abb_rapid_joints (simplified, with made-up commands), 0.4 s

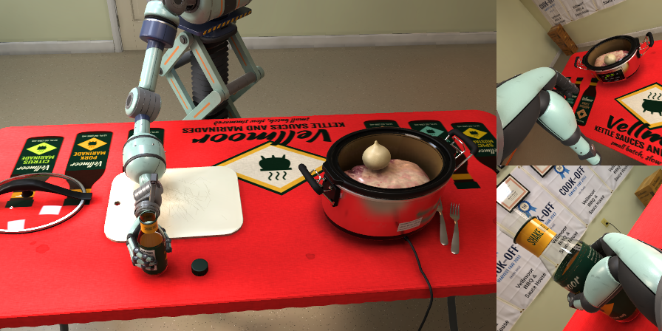R joints 18 40 15 45 71 10 47, 576 -777 77, 99 -11 -9, -11 -99 1, 30, tips 14 23 122, 20 72 124, 4 65 124, -12 72 121. L joints 137 13 -82 104 -79 98 -88, 382 -49 515, 0 0 -100, -100 0 0, 96, tips 15 12 123, 21 -106 124, 4 -106 125, -13 -107 122. Torso joints 360. Camera 1198 -1227 956, -48 61 -63, 77 64 2
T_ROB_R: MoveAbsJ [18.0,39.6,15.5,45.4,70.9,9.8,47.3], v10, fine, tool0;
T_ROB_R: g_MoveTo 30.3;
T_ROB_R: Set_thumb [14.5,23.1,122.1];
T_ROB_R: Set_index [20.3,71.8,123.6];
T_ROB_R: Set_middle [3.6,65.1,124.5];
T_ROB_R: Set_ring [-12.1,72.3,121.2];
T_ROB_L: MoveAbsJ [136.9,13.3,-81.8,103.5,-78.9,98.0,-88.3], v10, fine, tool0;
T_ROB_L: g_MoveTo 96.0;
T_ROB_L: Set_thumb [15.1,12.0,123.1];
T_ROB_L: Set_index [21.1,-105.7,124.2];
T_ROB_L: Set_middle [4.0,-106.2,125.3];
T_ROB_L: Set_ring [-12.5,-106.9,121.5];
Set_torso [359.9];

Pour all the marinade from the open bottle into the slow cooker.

T_ROB_R: MoveAbsJ [24.1,27.7,43.4,54.7,62.4,-7.3,25.8], v300, fine, tool0;
T_ROB_R: g_MoveTo 16.0;
T_ROB_R: Set_thumb [18.5,54.1,113.1];
T_ROB_R: Set_index [20.1,52.4,119.7];
T_ROB_R: Set_middle [4.8,53.2,120.8];
T_ROB_R: Set_ring [-12.1,64.3,120.2];
T_ROB_L: MoveAbsJ [136.9,13.3,-81.8,103.6,-78.8,98.0,-88.3], v10, fine, tool0;
